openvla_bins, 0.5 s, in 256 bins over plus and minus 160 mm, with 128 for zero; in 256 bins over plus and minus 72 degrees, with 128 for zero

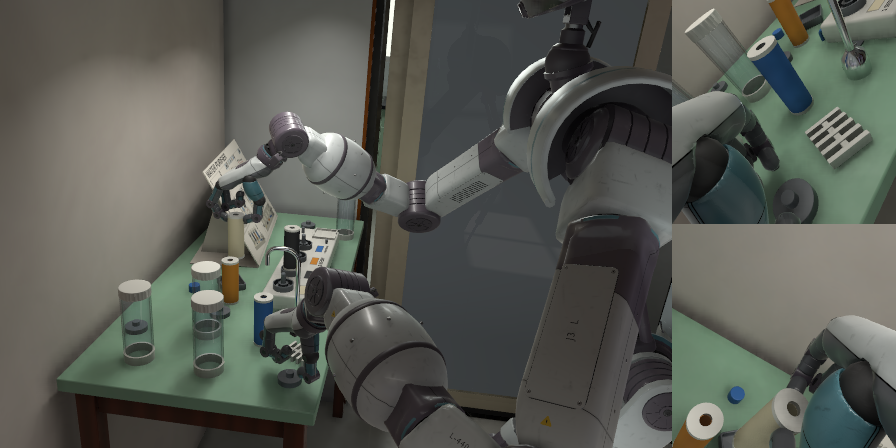R -241 -5 1368, -7 94 34, -98 -13 14, 18, tips 25 31 133, 26 84 135, 9 55 79. L -92 279 1078, -9 93 37, 76 30 -58, 29, tips 24 -24 133, 25 -92 135, 9 -54 93. Base. Camera 663, 6 -94 -34

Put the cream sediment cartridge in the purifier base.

205 138 96 128 128 128 6 128 128 128 128 128 128 128 128 128 128 128 128 128 128 128 61 128 128 128 128 128 128 128 128 128 128 128 128
